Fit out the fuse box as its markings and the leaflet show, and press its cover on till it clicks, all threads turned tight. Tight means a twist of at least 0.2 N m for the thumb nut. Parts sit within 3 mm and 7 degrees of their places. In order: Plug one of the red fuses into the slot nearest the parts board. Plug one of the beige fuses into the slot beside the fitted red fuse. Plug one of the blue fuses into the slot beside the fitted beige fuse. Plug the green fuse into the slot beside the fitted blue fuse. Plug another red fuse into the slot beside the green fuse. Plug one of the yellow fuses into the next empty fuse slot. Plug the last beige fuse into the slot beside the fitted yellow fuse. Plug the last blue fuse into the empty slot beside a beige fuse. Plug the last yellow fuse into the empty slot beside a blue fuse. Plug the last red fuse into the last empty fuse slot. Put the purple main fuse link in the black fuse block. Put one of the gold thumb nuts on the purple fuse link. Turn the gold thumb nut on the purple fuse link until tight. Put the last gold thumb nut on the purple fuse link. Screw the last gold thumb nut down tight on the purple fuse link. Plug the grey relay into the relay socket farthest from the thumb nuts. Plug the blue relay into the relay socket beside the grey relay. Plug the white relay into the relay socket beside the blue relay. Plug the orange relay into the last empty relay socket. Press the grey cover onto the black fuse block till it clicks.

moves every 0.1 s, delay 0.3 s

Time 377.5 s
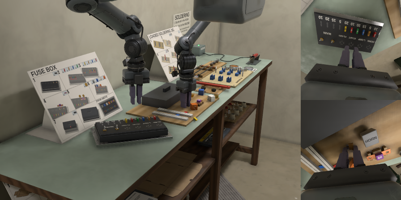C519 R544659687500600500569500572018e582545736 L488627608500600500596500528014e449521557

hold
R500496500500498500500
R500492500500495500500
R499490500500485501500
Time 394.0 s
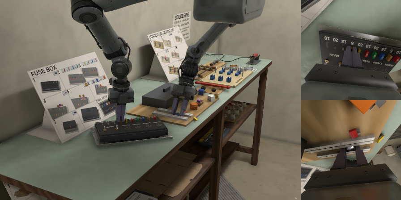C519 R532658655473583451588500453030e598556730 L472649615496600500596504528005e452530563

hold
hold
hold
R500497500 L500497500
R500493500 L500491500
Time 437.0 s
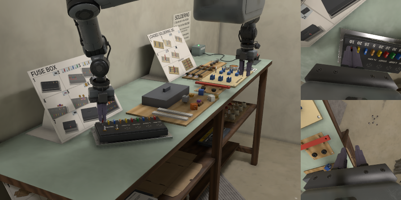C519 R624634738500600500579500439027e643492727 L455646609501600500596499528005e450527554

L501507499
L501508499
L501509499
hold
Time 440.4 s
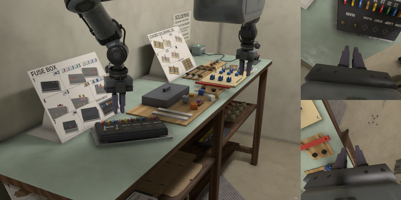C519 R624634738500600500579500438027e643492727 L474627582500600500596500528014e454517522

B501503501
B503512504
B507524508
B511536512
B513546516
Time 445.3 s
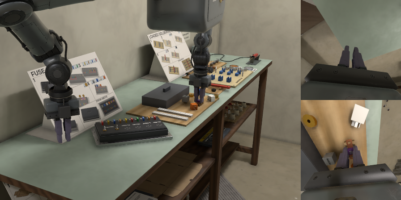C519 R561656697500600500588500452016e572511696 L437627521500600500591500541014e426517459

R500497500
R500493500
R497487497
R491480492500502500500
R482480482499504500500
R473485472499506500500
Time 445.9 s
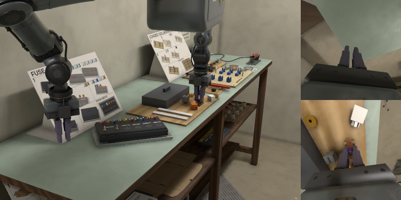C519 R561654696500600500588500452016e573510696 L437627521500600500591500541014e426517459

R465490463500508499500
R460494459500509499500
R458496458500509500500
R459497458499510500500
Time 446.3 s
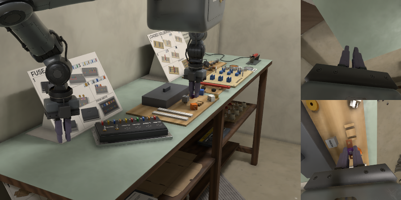C519 R552646687500600500584500446016e575505695 L437627521500600500591500541014e426517459

R459497458499510500500
R458496458500509500500
R459496458500509500500
R459497458500510499500e459533504
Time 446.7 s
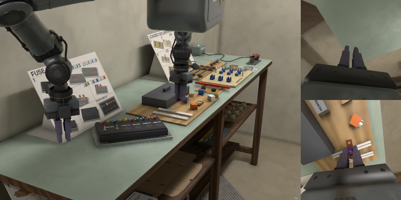C519 R532644666500600499574499432016e567514697 L437627521500600500591500541014e426517459

R459497458500510499500e451534501
R458496459500509500500e448533496
R459496458500509500500
R459497458500510499500
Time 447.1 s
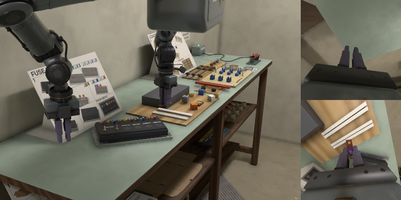C519 R516643649501600499565499424016e556525698 L437627521500600500591500541014e426517459

R459497458500510499500
R459496458500510500500
R459496458500510500500e443521470
R459496457500510500500e436508468
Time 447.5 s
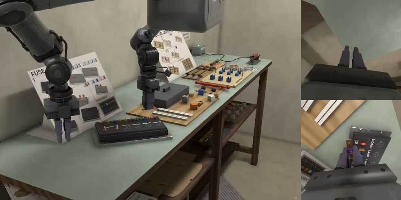C519 R498641631501600499553499415016e532540694 L437627521500600500591500541014e426517459

R459496457500510500500e433496465
R460497459500509499500e437489463
R464499464500508499500e452492465
R471501471499507500500e471500471
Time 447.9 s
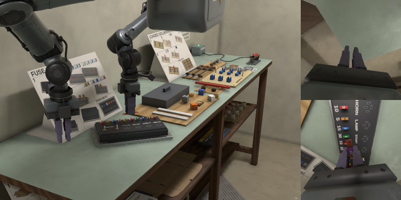C519 R480640612500600499540499408016e506548681 L437627521500600500591500541014e426517459

R482505480499505500500e486504481
R492509491
R498509497
R500507500
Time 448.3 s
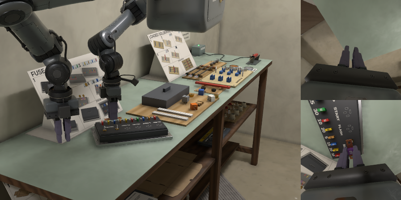C519 R465640596501600498529498404016e484546664 L437627521500600500591500541014e426517459

hold
R500501501
hold
R500500500
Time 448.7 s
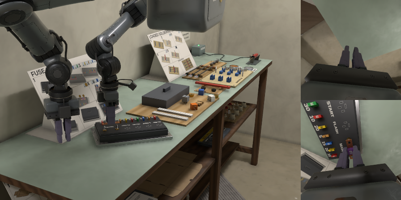C519 R465643596501600498528498404016e484548663 L437627521500600500591500541014e426517459

hold
R500501500501500501500
R500502500501501501500
R500502500500501501500
R500503501
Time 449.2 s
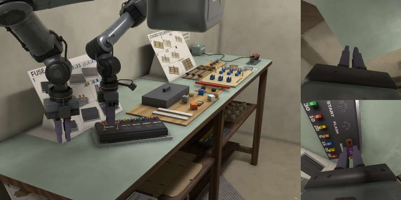C519 R465644596501600499528499404016e484548663 L437627521500600500591500541014e426517459

R501505501
R501506500
R500506500
R500506500
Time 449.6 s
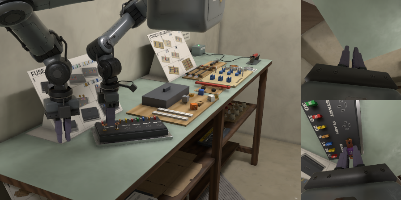C519 R465645596500600499527499404016e485549663 L437627521500600500591500541014e426517459

R500506500
R500505500
R500504500
R500503500
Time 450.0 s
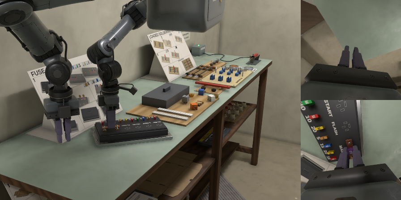C519 R465648596500600499527499404016e485550662 L437627521500600500591500541014e426517459

hold
hold
hold
R500500500500500500510
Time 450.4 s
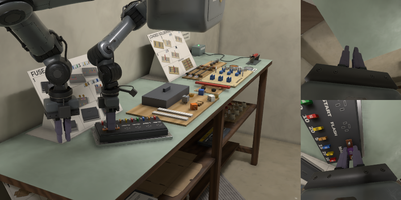C519 R465649596500600499528499404016e486551662 L437627521500600500591500541014e426517459

hold
hold
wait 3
R500498500
R500493500
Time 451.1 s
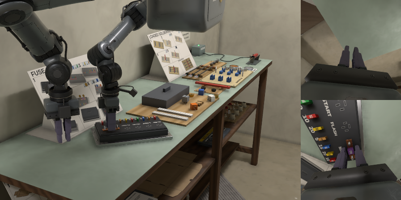C519 R465649596500600499528499404026e486551662 L437627521500600500591500541014e426517459

R502485503500498500508
R505477509501495500500
R512475518501490500500
R521479529500484500500e515480531
R528486539500479500500e525479538
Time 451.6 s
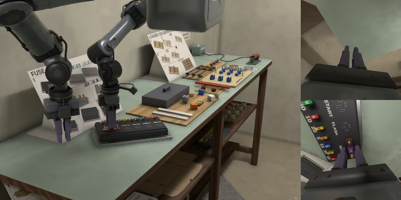C519 R465646596500600499529499404026e485549663 L437627521500600500591500541014e426517459

R532494545500476500500e536481540
R534499547500474500500e544481540
R535501548500473500500
R535501548500473500500
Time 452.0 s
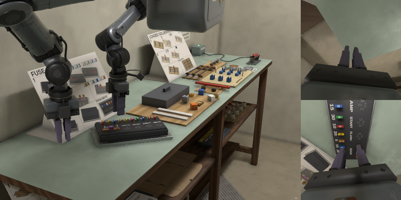C519 R473637609499600499550500413034e492541676 L437627521500600500591500541014e426517459

R534500548500473500500
R534500548501473500500
R534500548501473500500
R534500547500473501500
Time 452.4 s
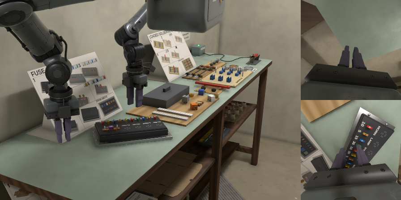C519 R488636630500600499580500440034e513533692 L437627521500600500591500541014e426517459

R534500548500473501500
R535501548500473500500
R534500548500472500500
R534500548500472500500
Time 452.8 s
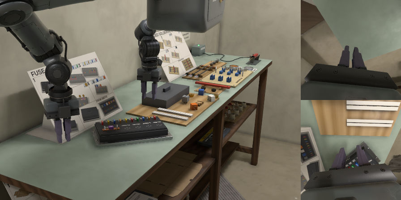C519 R503636651499600499597500476034e541523700 L437627521500600500591500541014e426517459

R534500548501473500500
R534500548501473501500
R534500548500473501500e532487488 Le500500501
R534500548500473500500e525490489
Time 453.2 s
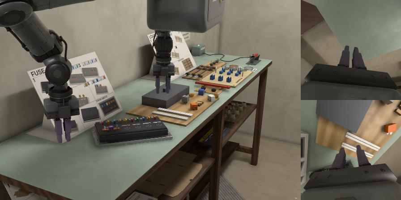C519 R518636672500600499599500517034e565513698 L437627521500600500591500541014e426517459

R533500548500473500500e519492492
R534500548501473500500e513494494
R534500548501473500500e507495496
R533504545500474500500e501499500
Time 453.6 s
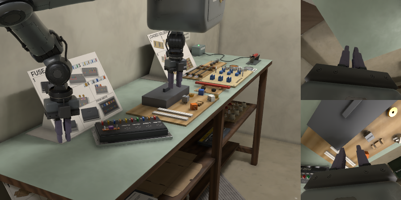C519 R535636696500600499581501559034e580506692 L437627521500600500591500541014e426517459

R529512541500476500500
R523520533501481500500
R516528522501487500500
R508528513501493500500
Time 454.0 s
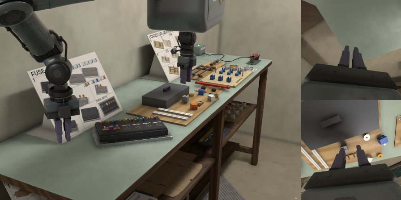C519 R548637715500600499556501583034e582505692 L437627521500600500591500541014e426517459

R503521505500497500500
R502511501
R501504500
hold
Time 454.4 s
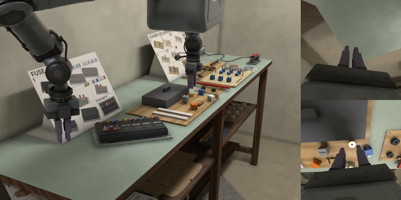C519 R555649726500600499536501593034e571512696 L437627521500600500591500541014e426517459

hold
R499504500501500500500
R499508501
R499512500
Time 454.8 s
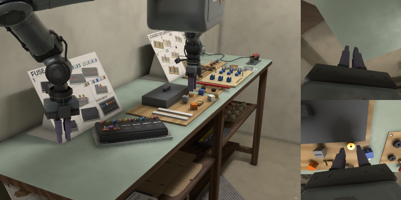C519 R555651726500600499536501593034e570512697 L437627521500600500591500541014e426517459

R500513501
R500512500
R500509500
hold
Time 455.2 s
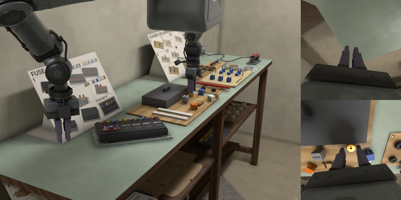C519 R555655726500600500536500593034e566516698 L437627521500600500591500541014e426517459

hold
R500500501
hold
hold
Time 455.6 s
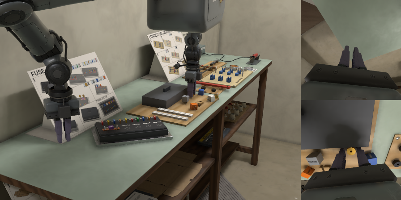C519 R555658726500600500536500593034e564517698 L437627521500600500591500541014e426517459

hold
R500500500501500500466
hold
R500500500500500500500
hold
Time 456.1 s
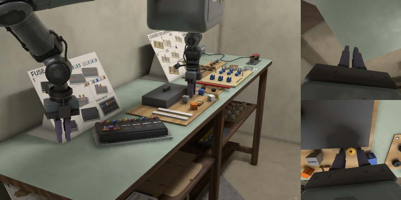C519 R555658726500600500536500593034e564518698 L437627521500600500591500541014e426517459

hold
hold
R500497500
R500493499
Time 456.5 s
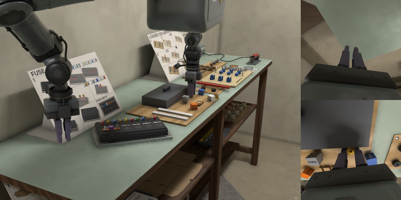C519 R555658726500600500536500593024e564518698 L437627521500600500591500541014e426517459

R499484498500499500500
R496473495500497500500
R492467487500492500500
R485469477499487500500
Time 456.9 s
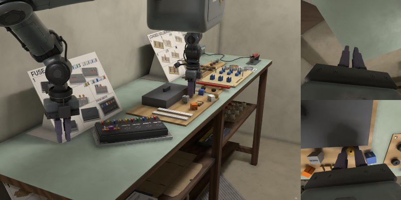C519 R555655726500600501536499593024e565516698 L437627521500600500591500541014e426517459

R477478466499481500500
R471489458500476500500
R468496453500473500500
R467498450499472500500
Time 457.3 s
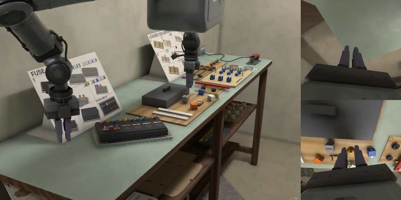C519 R550642718500600501522499598024e577507694 L437627521500600500591500541014e426517459

R467499450499472500500
R467499451500473500500
R467499451500473500500
R467498451500472500500
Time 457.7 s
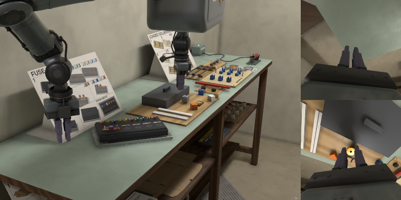C519 R536640698500600500480500598024e577506694 L437627521500600500591500541014e426517459

R467498451500472500500
R467499451500473500500
R467499451499473500500
R467499451499472500500e452524504
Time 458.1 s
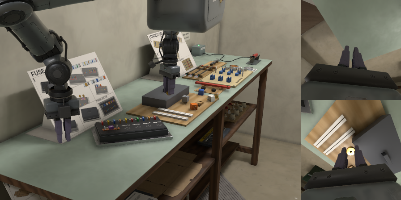C519 R522639676500600501442499581024e568512697 L437627521500600500591500541014e426517459

R467499452500472500500
R467498452500473500500
R468498451500473500500
R467498451500472500500
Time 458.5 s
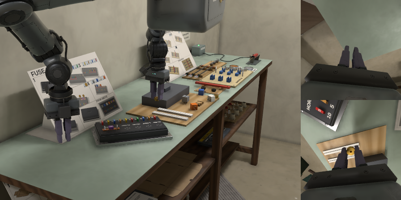C519 R508639654499600500413500550024e551522700 L437627521500600500591500541014e426517459

R466499451500472500500
R467499451500473500500e432517471
R468498451500473500500e432510465
R467498452501472500500e436506460
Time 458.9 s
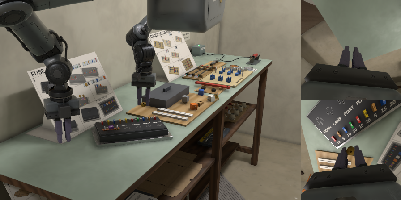C519 R493638632499600499400499509024e525533695 L437627521500600500591500541014e426517459

R469499454500473500500
R472501457500476500500
R478503466500481500500
R485507478500488500500
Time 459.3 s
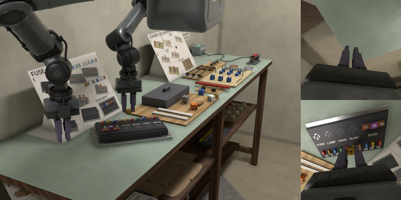C519 R477638608500600500407499463024e491540676 L437627521500600500591500541014e426517459

R492509489500494500500
R498509496
R500506500
R500503501
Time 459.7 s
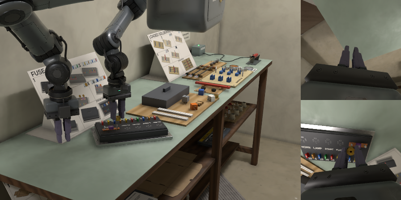C519 R471640598500600500416500446024e482541666 L437627521500600500591500541014e426517459

hold
hold
R501501500
R501502500
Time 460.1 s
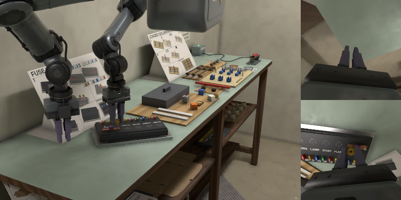C519 R470642597500600500417500445024e482543664 L437627521500600500591500541014e426517459

R500503500
R500503500
R500505500
R500506500
R500505500
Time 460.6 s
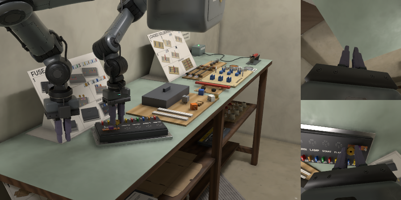C519 R471643597500600500417500445024e482543664 L437627521500600500591500541014e426517459

R499504500
R500503500
R500502500
hold
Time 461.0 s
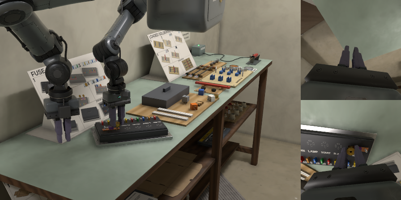C519 R471646597500600500417500445024e482544664 L437627521500600500591500541014e426517459

hold
R500501500500523500500
R500501500500547500500
R500501500500556500500
R500501500500557500500
